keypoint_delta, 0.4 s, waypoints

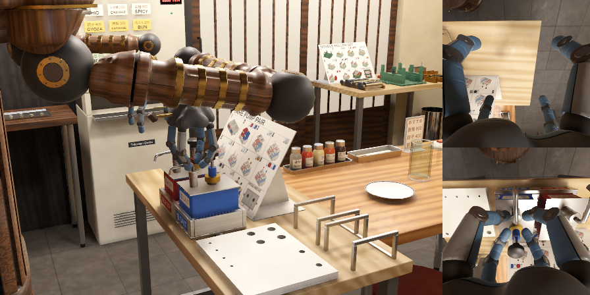R -91 452 1369, 0 100 1, 37 -1 93, 39, tips 0 -29 179, 29 0 179, 0 30 178, -30 0 178. L -255 445 1819, 1 100 -1, -93 1 36, 176, tips 0 98 179, 97 0 179, 0 -98 179, -98 0 179. Base. Camera 639, -1 29 96, 100 2 0

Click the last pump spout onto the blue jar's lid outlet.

R473435514489499473510499527t500483500i517500500m500517500r483500500 L500500500496500501504500498t500500500i500500500m501499500r500501500 B500500500
